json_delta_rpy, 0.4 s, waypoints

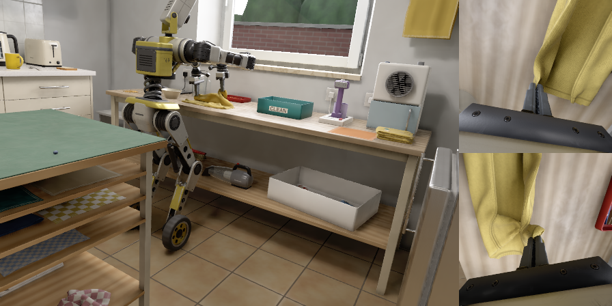R 487 -71 889, 19 0 -98, 94 28 18, 3. L 488 134 835, 15 0 -99, -99 -1 -15, 3. Base. Camera -1413 -1326 1121, 82 50 -28, 54 -84 8

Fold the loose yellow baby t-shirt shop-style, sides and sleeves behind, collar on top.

{"right": {"position": {"x": -26.9, "y": -1.3, "z": -7.9}, "rotation": {"roll": 3.2, "pitch": -2.0, "yaw": -12.1}, "grip": 0.01}, "left": {"position": {"x": -12.8, "y": 0.5, "z": -3.0}, "rotation": {"roll": 0.0, "pitch": -3.4, "yaw": 0.0}, "grip": 0.00}, "base": {"forward": -0.6, "left": 0.0, "turn_left": 0.0}}
